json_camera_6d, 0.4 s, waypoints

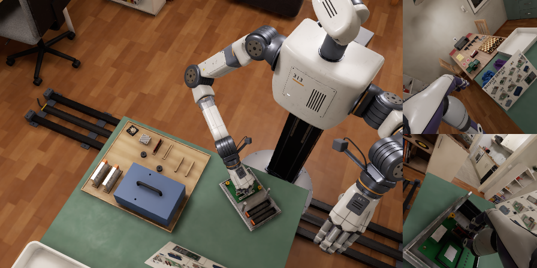R 174 224 1553, 2 60 80, 61 62 -49, 3, tips 19 38 124, 23 57 126, 7 54 125, -11 43 56, -22 42 51. L 313 214 912, -3 51 86, 62 -67 42, 96, tips 15 12 123, 21 -106 124, 4 -106 125, -13 -107 122, -28 -104 102. Base. Camera 1487, 3 -51 -86
{"right": {"position": [0.174, 0.224, 1.553], "rotation": [0.789, -0.501, 0.356, 0.614, 0.619, -0.489], "gripper": 0.003, "thumb": [0.019, 0.038, 0.124], "index": [0.023, 0.057, 0.126], "middle": [0.007, 0.054, 0.125], "ring": [-0.011, 0.043, 0.056], "little": [-0.022, 0.042, 0.051]}, "left": {"position": [0.313, 0.214, 0.912], "rotation": [-0.787, -0.539, 0.300, 0.617, -0.667, 0.417], "gripper": 0.096, "thumb": [0.015, 0.012, 0.123], "index": [0.021, -0.106, 0.124], "middle": [0.004, -0.106, 0.125], "ring": [-0.013, -0.107, 0.122], "little": [-0.028, -0.104, 0.102]}, "base": [0.000, 0.000, 0.000]}

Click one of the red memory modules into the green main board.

{"right": {"position": [0.174, 0.220, 1.545], "rotation": [0.783, -0.507, 0.361, 0.622, 0.614, -0.486], "gripper": 0.000, "thumb": [0.019, 0.067, 0.111], "index": [0.020, 0.040, 0.119], "middle": [0.005, 0.042, 0.118], "ring": [-0.010, 0.041, 0.061], "little": [-0.021, 0.040, 0.056]}, "left": {"position": [0.313, 0.214, 0.912], "rotation": [-0.787, -0.539, 0.300, 0.617, -0.667, 0.418], "gripper": 0.096, "thumb": [0.015, 0.012, 0.123], "index": [0.021, -0.106, 0.124], "middle": [0.004, -0.106, 0.125], "ring": [-0.013, -0.107, 0.122], "little": [-0.028, -0.104, 0.102]}, "base": [0.000, 0.000, 0.000]}
